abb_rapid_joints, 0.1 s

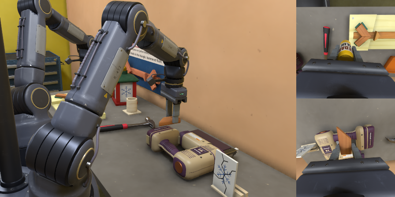R joints -40 50 -20 74 -3 67 34, 513 14 1036, 0 0 -100, 13 99 0, 37. L joints 30 15 -9 91 -15 62 -38, 371 505 1041, -1 0 -100, 10 100 0, 40. Torso joints 569. Base. Camera -55 -733 1411, 50 81 -31, 85 -52 1
T_ROB_R: MoveAbsJ [-40.4,49.6,-20.2,74.3,-2.7,66.8,34.2], vmax, fine, tool0;
T_ROB_R: g_MoveTo 37.0;
T_ROB_L: MoveAbsJ [29.6,15.2,-9.3,91.0,-15.2,62.3,-38.2], vmax, fine, tool0;
T_ROB_L: g_MoveTo 40.2;
Set_torso [568.7];
Set_base [0.0,0.0,0.0];

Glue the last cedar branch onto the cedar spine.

T_ROB_R: MoveAbsJ [-43.5,51.9,-16.6,74.1,-4.1,66.0,31.1], vmax, fine, tool0;
T_ROB_R: g_MoveTo 31.1;
T_ROB_L: g_MoveTo 36.4;
Set_base [0.1,0.0,0.0];
